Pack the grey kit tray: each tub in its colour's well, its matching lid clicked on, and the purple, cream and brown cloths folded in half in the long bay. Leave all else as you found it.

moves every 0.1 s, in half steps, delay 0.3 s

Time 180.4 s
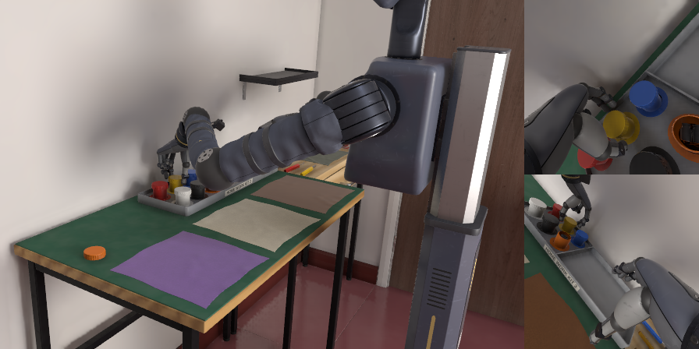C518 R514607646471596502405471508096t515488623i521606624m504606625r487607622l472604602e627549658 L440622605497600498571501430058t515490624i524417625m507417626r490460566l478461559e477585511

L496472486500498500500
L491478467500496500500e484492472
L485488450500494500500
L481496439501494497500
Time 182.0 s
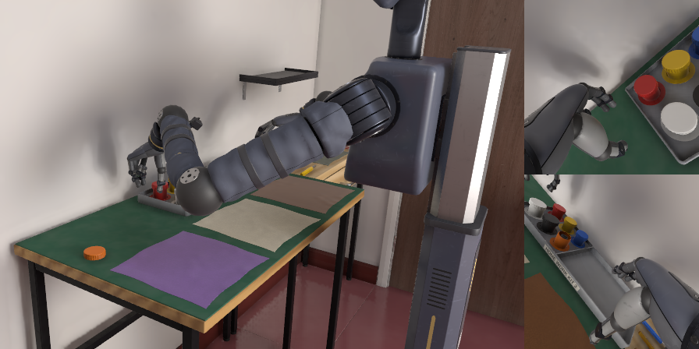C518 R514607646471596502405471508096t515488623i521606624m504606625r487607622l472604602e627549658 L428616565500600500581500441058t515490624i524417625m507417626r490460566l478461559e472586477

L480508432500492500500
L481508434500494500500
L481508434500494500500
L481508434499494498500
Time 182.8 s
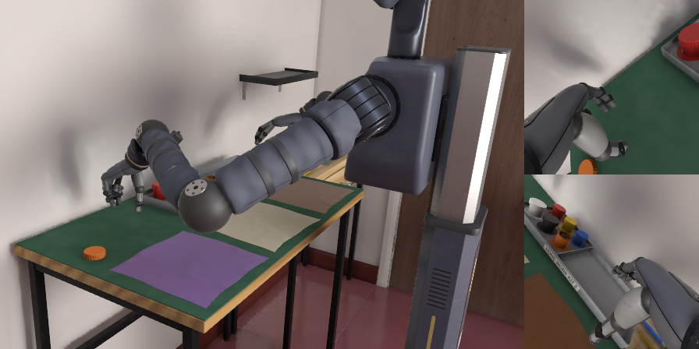C518 R514607646471596502405471508096t515488623i521606624m504606625r487607622l472604602e627549658 L419619534500600500586500450058t515490624i524417625m507417626r490460566l478461559e478583451

L481508434500492500500e515476457
L481508434500494500500
L481508434500494500500
L481510434500494500500
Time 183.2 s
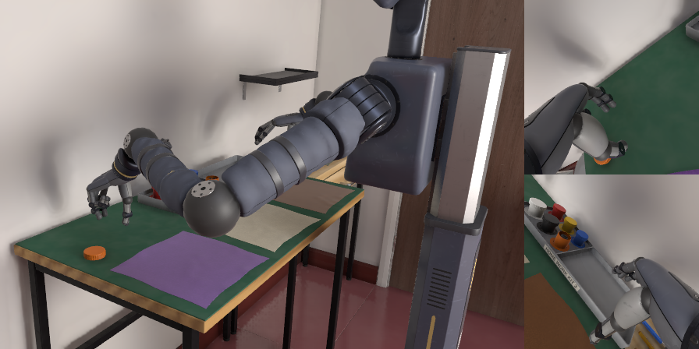C518 R514607646471596502405471507096t515488623i521606624m504606625r487607622l472604602e627549658 L415621519500600500589500454058t515490624i524417625m507417626r490460566l478461559e481579441

L485520448500494500500
L491534467
L496540484
L498538496
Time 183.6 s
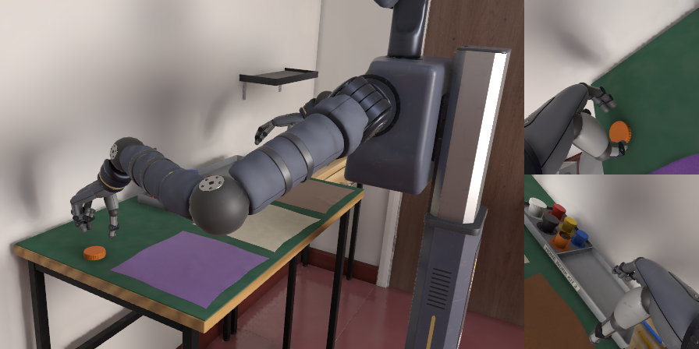C518 R514607646471596502405471507096t515488623i521606624m504606625r487607622l472604602e627549658 L411623507500600500591500458058t515490624i524417625m507417626r490460566l478461559e484576435

L501530502
L502522499
L500512500
L500504500
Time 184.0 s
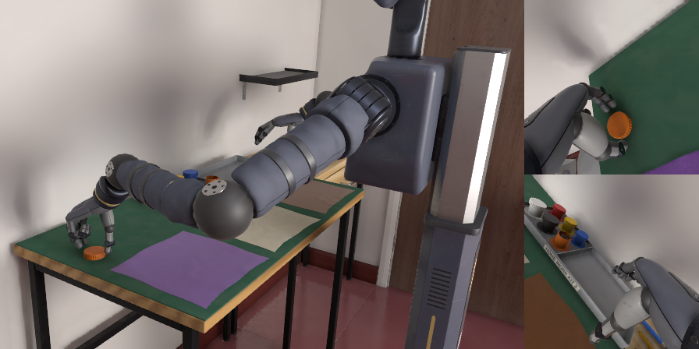C518 R513607646471596502405471508096t515488623i521606624m504606625r487607622l472604602e627549658 L410632504500600500591500458058t515490624i524417625m507417626r490460566l478461559e486578434

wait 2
Lt500497500i500502500m500502500
Lt500494500i500505500m500505500
Li500505500
Lt500495500i500505500m500505500
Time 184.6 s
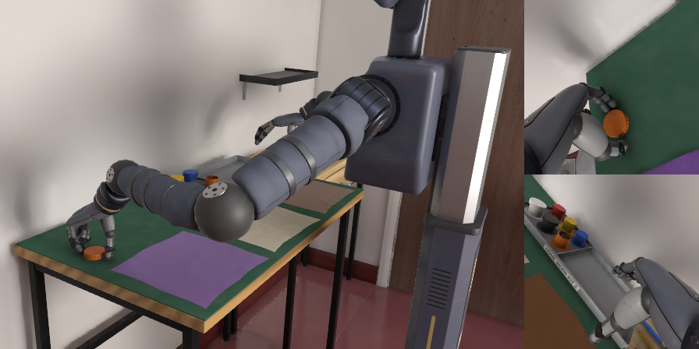C518 R514607646471596502405471507096t515488623i521606624m504606625r487607622l472604602e627549658 L410634504500600500591500458058t515490624i524417625m507417625r490460566l478461559e486578434

Lt500496500i500505500m500505500
Lt500496500i500505500m500505500
Lt500497500i500505500m500505500
Lt500501500i499500500m500505500
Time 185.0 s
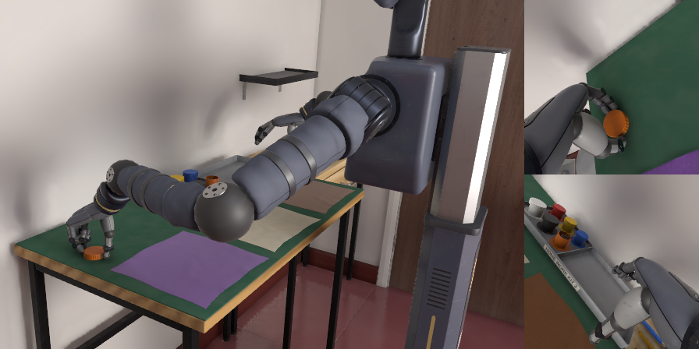C518 R514607646471596502405471508096t515488623i521606624m504606625r487607622l472604602e627549658 L410633504500600500591500458046t515484624i524423625m507422625r490460566l478461559e486578434

Lm500506500
Lt501489499i499505499m500504499
Lt502473494i499513497m499510496r500500497l501500498
Lt504461487i499519495m499516493
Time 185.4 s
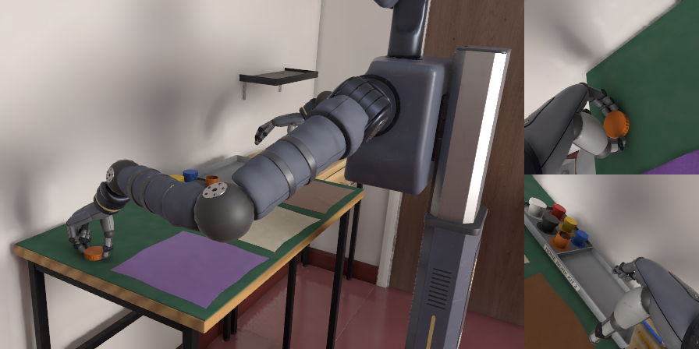C518 R514607646471596502405471508096t515488623i521606624m504606625r487607622l472604602e627549658 L410633504500600500591500458042t515484624i524426625m507427626r490460566l478461559e486578434

Lt504461487i498520495m499518493r500500497l501500497
Lt504461486i498521494m500519493r500500497
Lr500500497l500500498
Lr500500497l500500498
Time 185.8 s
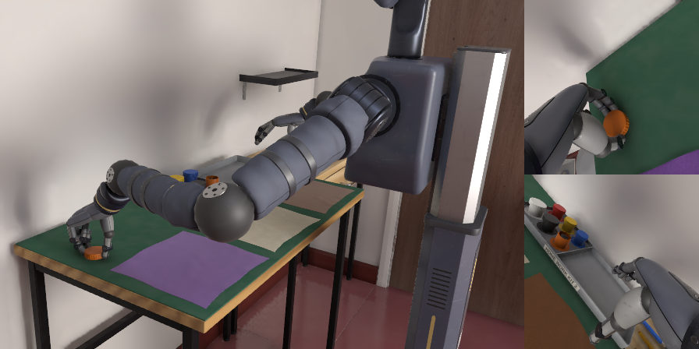C518 R514607646471596502405471507096t515488623i521606624m504606625r487607622l472604602e627549658 L410634504500600500591500458037t515480624i524427625m506428625r490460563l479461557e486578434

Lr500500497l500500498
hold
L500494500r500499498l500499498
L500488500
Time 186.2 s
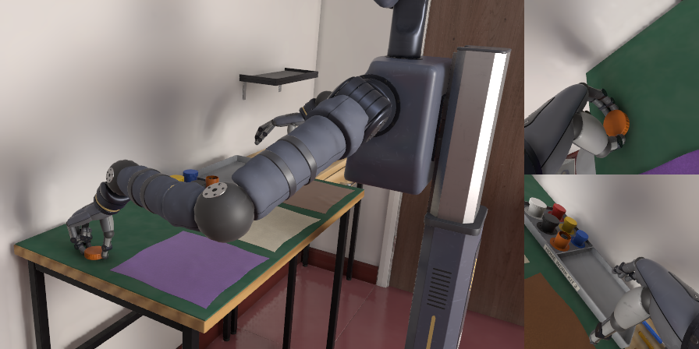C518 R514607646471596502405471507096t515488623i521606624m504606625r487607622l472604602e627549658 L410634504500600500591500458037t515480624i525428625m507428625r490460560l479460554e486578434

L500476500
L500468500r499499499l500499499
L503462507
L510460518
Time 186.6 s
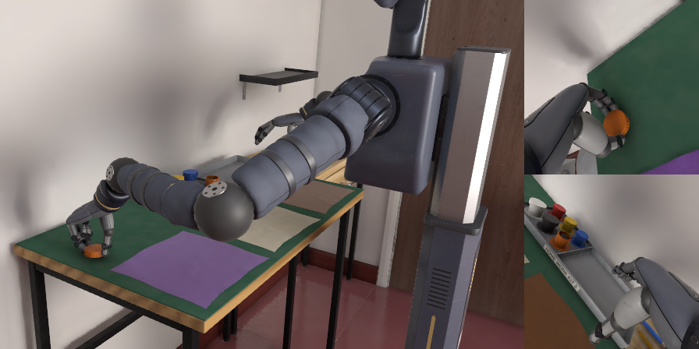C518 R513607646471596502405471507096t515488623i521606624m504606625r487607622l472604602e627549658 L411632504500600500591500458037t515480624i525428625m507428625r491459557l479460552e486578434

L518466533499504498500r500498499
L525480550499506498500
L532488560500506500500
L533490564500508500500
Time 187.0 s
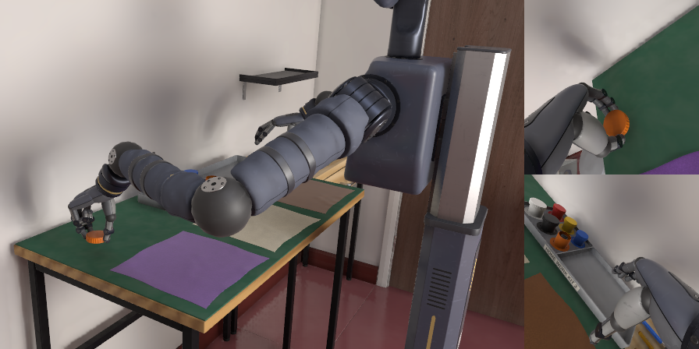C518 R514607646471596502405471507096t515488623i521606624m504606625r487607622l472604602e627549658 L412624507500600500591500458037t515480624i525428625m507428625r490458557l478459552e485576433

L533490564500508500500
L533490562500506500500
L533492562500506500500
L533490562500508500500
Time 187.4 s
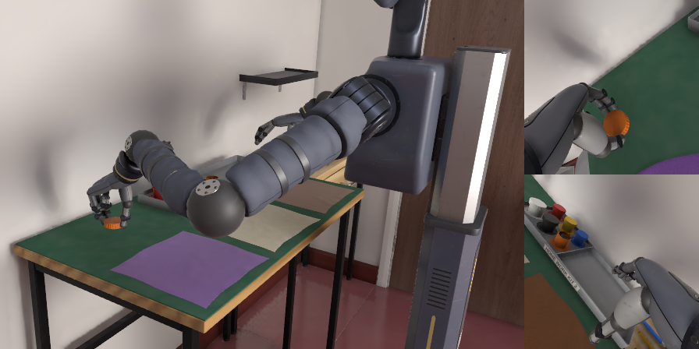C518 R514607646471596502405471508096t515488623i521606624m504606625r487607622l472604602e627549658 L419621520500600500588500453037t515480624i525428625m507428625r490457556l478459551e483579439

L533490564500508500500e484510539
L533490562500506500500
L533490562500506500500
L533492562500508500500
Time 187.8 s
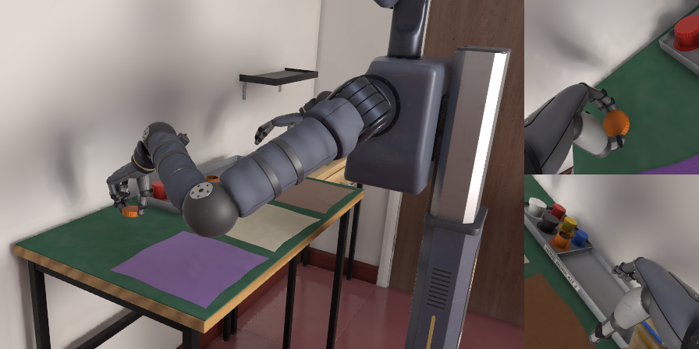C518 R514607646471596502405471507096t515488623i521606624m504606625r487607622l472604602e627549658 L426619533500600500586500449037t515480624i525428625m507428625r490457556l478459551e480583447

L533492562500508500500
L533490562502506499500
L533492562502506499500
L533492562500506500500
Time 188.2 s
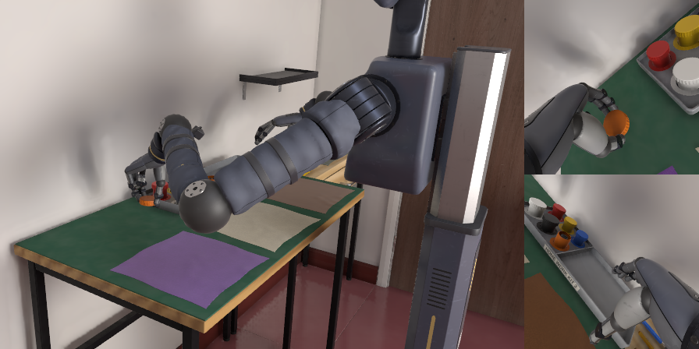C518 R514607646471596502405471508096t515488623i521606624m504606625r487607622l472604602e627549658 L433617547500600500583500444037t515480624i525428625m507428625r490457556l478459551e477585457

L533494564500508500500
L533498564500508500500t505461486i496522494
L533498562500506500500
L533500562500506500500e495500554
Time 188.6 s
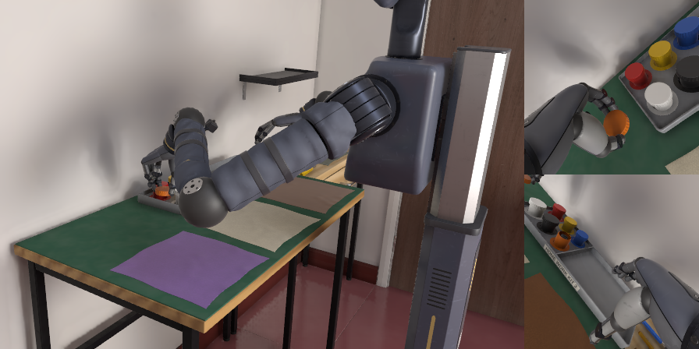C518 R514607646471596502405471508096t515488623i521606624m504606625r487607622l472604602e627549658 L441615563500600500580500440037t515480624i525428625m507428625r490457556l478459551e474588471

L533500562500506500500
L533500562500508500500
L535498563500508500500
L533498562501506502500
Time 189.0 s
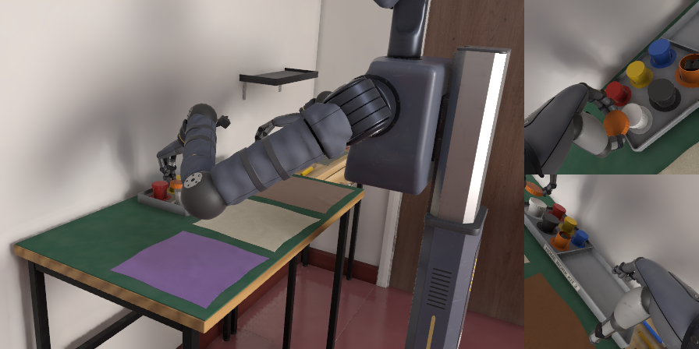C518 R514607646471596502405471508096t515488623i521606624m504606625r487607622l472604602e627549658 L447615575500600500577500436037t516480624i523427625m507428625r490457556l478459551e474589480

L533500562501506502500
L533500562502506499500
L533500562502508499500
L534500561500508500500
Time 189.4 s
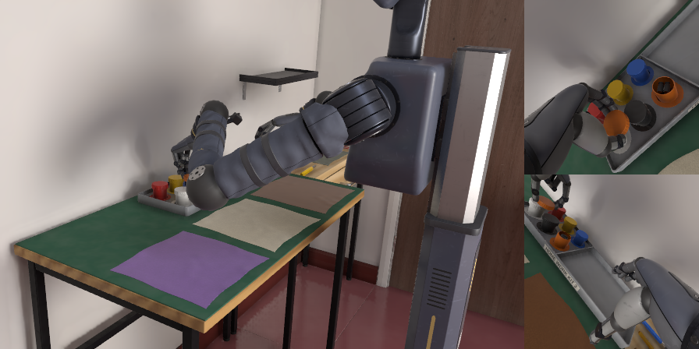C518 R514607646471596502405471508096t515488623i521606624m504606625r487607622l472604602e627549658 L454615589500600500574500432037t516480624i523427625m507428625r490457556l478459551e475589493

L531498559500506500500
L526498552501504502500
L521506541501504502500e509492533
L516514528500504500500
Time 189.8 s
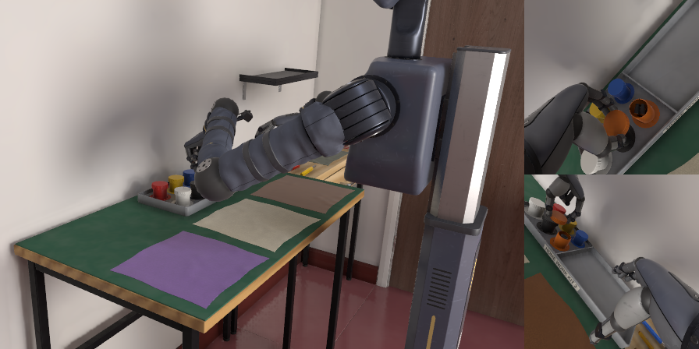C518 R514607646471596502405471508096t515488623i521606624m504606625r487607622l472604602e627549658 L462615602500600500570500429037t516480624i523427625m507428625r490457556l478459551e477589505

L509518516
L504518505
L500512500
Lt503461486i498521494m499518494
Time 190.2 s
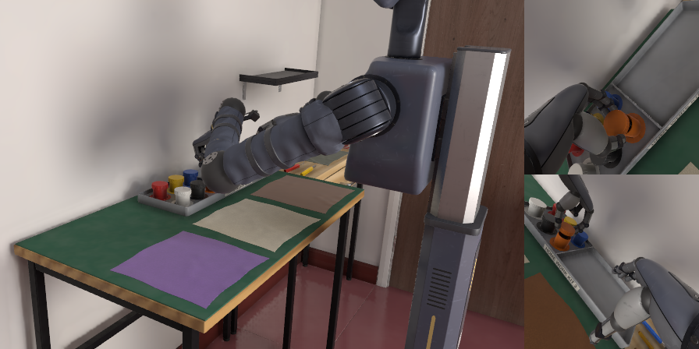C518 R514607646471596502405471508096t515488623i521606624m504606625r487607622l472604602e627549658 L466617610500600500568500427037t516480624i523427625m507428625r490457556l478459551e480588514

hold
hold
L500500500502500499500
hold
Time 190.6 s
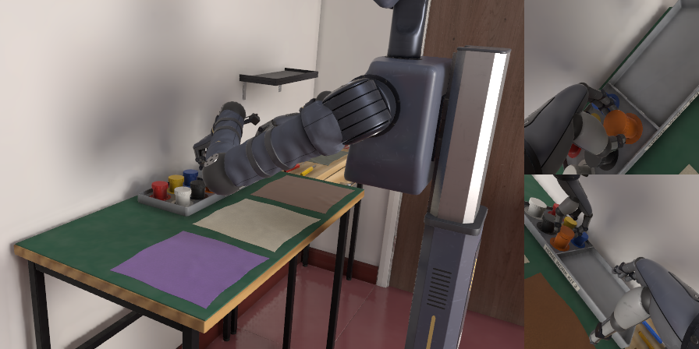C518 R514607646471596502405471507096t515488623i521606624m504606625r487607622l472604602e627549658 L466619611500600500568500427037t516480624i523427625m507428625r490457556l478459551e481589514

L499502498501500497500
L499502498503500497500
hold
L500500500503500497500
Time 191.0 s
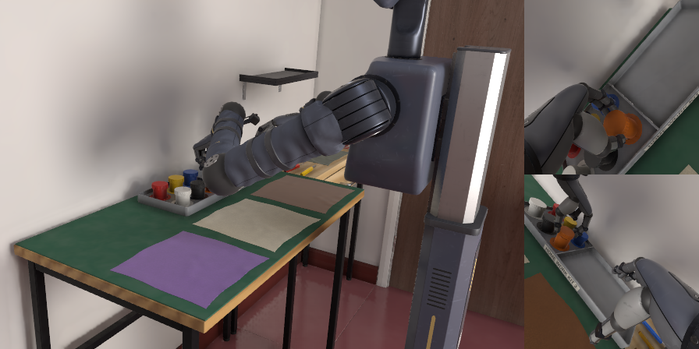C518 R514607646471596502405471507096t515488623i521606624m504606625r487607622l472604602e627549658 L466619611500600501568500427037t515480624i523427625m506428625r490457556l478459551e481589514

hold
L499502498501500497500
L500502500503500497500
L500504500
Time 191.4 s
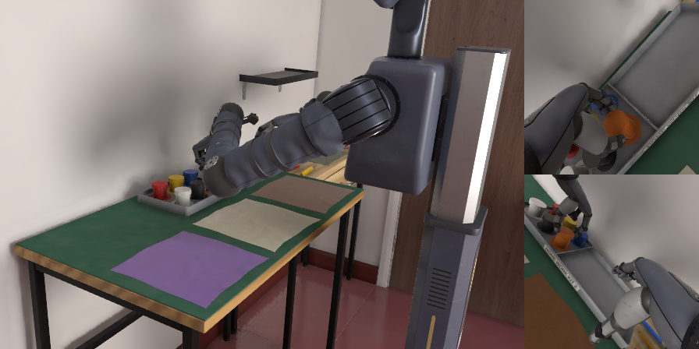C518 R514607646471596502405471508096t515488623i521606624m504606625r487607622l472604602e627549658 L466619611503600503568500427037t515480624i523427625m506428625r490457556l478459551e481589513

L500506500t502461486
L500510500
L500510500
L500510500
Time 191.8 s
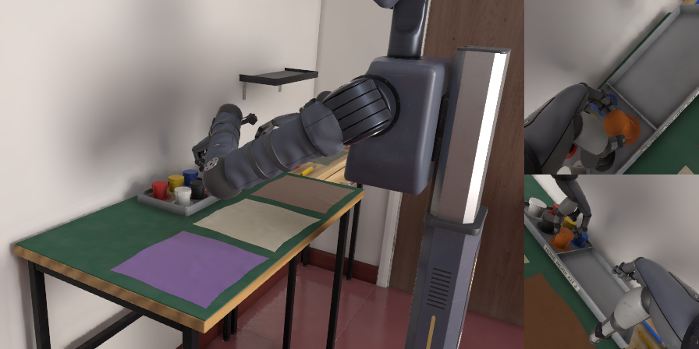C518 R514607646471596502405471507096t515488623i521606624m504606625r487607622l472604602e627549658 L466620611504600504568500427037t515480624i523427625m506428625r490457556l478459551e481590512

L500508500
L502506499
L501508497
L499510498
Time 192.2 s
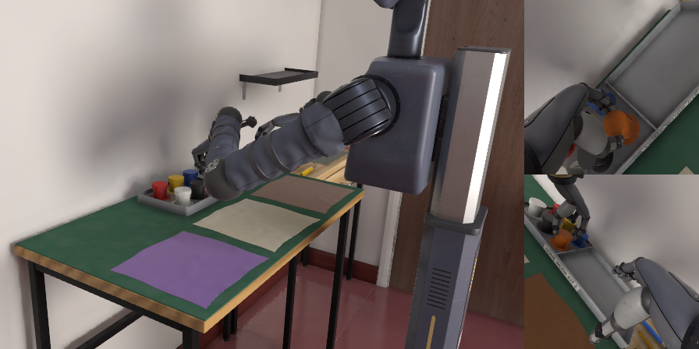C518 R514607646471596502405471508096t515488623i521606624m504606625r487607622l472604602e627549658 L466622611504600504568500427037t513480624i523428625m506428625r490457556l478459551e481591512

L500512500
L500514500
L499518498t506461486
L499520498
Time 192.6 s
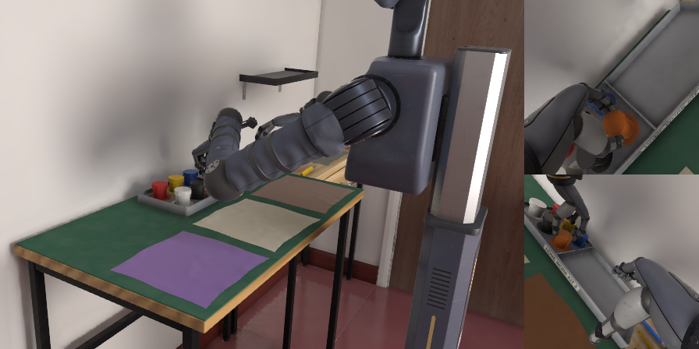C518 R514607646471596502405471507096t515488623i521606624m504606625r487607622l472604602e627549658 L466622611504600504568500427037t513480624i523428625m506428625r490457556l478459551e482591512

L499520498
L499524498
hold
R499502503
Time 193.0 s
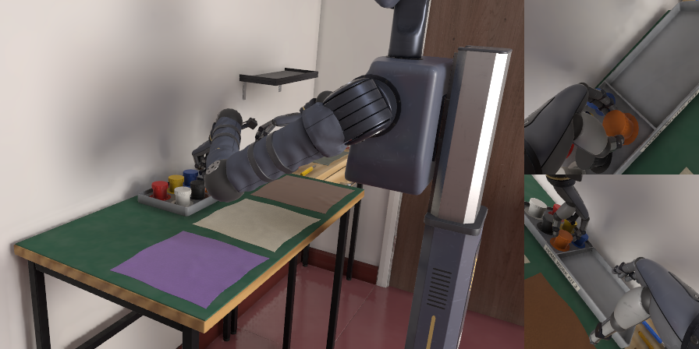C518 R514607646471596502405471507096t515488623i521606624m504606625r487607622l472604602e627549658 L466623611504600505568501426037t513480624i523428625m506428625r490457556l478459551e482592511

L500522500
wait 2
L501520497
L501516497
L500510500m499519493
L500504500
R498500501 L499500498
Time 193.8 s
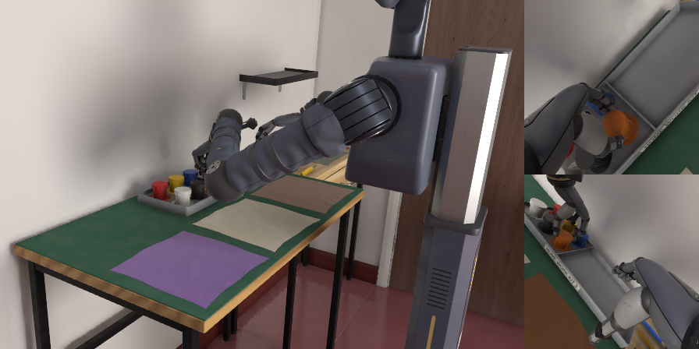C518 R514607646471596502405471507096t515488623i521606624m504606625r487607622l472604602e628549658 L466623611504600505568501426037t513480624i523428625m506428625r490457556l478459551e482592512

L499494498
L499488498
L500484500
L500486500
